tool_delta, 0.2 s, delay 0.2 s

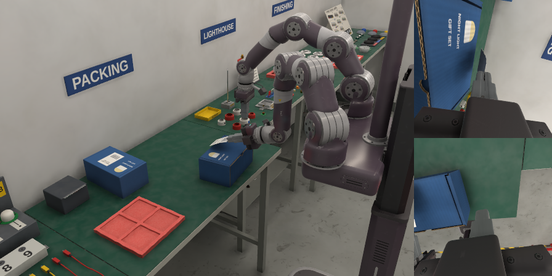R 143 722 1565, -1 100 1, 48 0 87, 0. L 74 754 1405, -81 34 47, -30 -94 16, 0. Base. Camera 911, -2 47 88, 100 3 0

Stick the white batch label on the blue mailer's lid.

R500500500500500500500 L445493484501500500499 B500500500
